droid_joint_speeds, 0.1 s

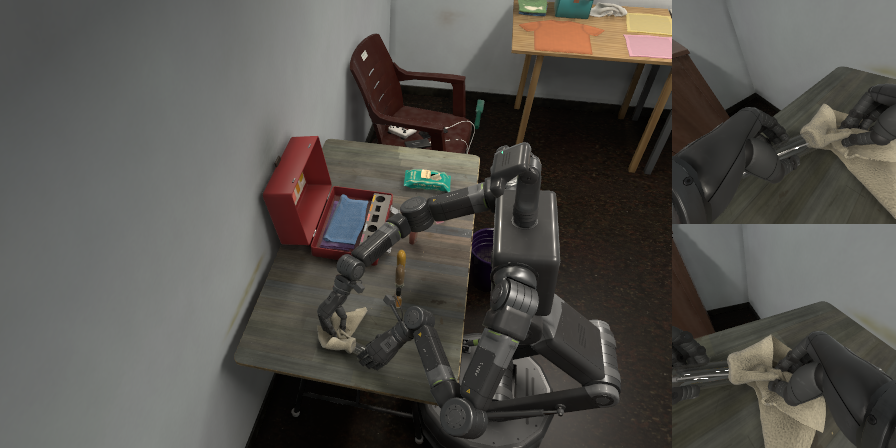R joints 73 -3 -82 55 77 -41 22, 542 200 750, -27 35 -90, 79 62 0, 7, tips 21 26 125, 22 51 126, 4 46 125, -12 45 120, -28 49 110. L joints 28 53 -51 133 1 -96 129, 432 257 765, 46 -22 -86, -47 -88 -3, 25, tips 22 -27 124, 20 -68 125, 3 -66 126, -13 -61 121, -28 -63 109. Torso joints 213. Base. Camera 248 1167 2257, 19 -68 -71, -97 -23 -4

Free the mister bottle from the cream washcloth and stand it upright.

[0.00, 0.01, 0.00, 0.01, -0.01, 0.00, 0.01, 1.00, 0.000, 0.000, 0.000, 0.000, 0.000, 0.000, 0.000, 0.000, 0.000, 0.000, 0.000, 0.000, 0.000, 0.000, 0.000, -0.03, 0.02, -0.05, 0.03, -0.14, -0.01, 0.01, 0.89, 0.000, 0.000, 0.000, 0.000, 0.000, 0.000, 0.000, 0.000, 0.000, 0.000, 0.000, 0.000, 0.000, 0.000, 0.000, 0.000, 0.000, 0.000, 0.00]
